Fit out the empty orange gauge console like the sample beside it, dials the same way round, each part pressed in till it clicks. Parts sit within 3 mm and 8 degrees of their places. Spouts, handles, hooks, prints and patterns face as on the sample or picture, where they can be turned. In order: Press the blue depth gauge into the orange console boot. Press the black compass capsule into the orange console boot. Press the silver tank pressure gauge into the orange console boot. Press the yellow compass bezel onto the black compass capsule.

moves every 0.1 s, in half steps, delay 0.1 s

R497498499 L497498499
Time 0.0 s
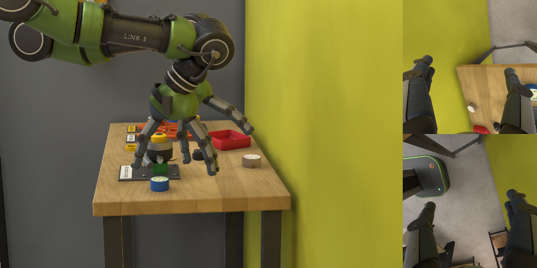C514 R489586549500600500597500476126t500425646i512574647m488574647e425505528 L509586588546588488415548521126t500575645i512426647m488426647e414532612

B500503500
B500512500
B500525500
B500537500
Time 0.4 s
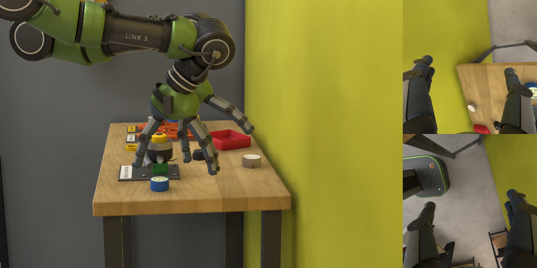C514 R490586551500600500597500476126t500425646i512574647m488574647e425505530 L509585590546588489415548521126t500575645i512426647m488426647e414532614

R499498512 B500545500
B500551500
B500554500
B499554500
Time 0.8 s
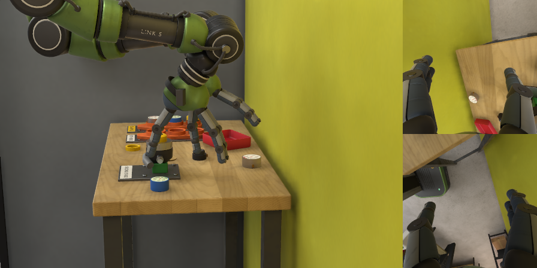C514 R495586573500600500597500476126t500425646i512574647m488574647e430505548 L515586612546588488415548521126t500575645i512426647m488426647e419532632

B499551500
B500545500
B500537500
B500526500
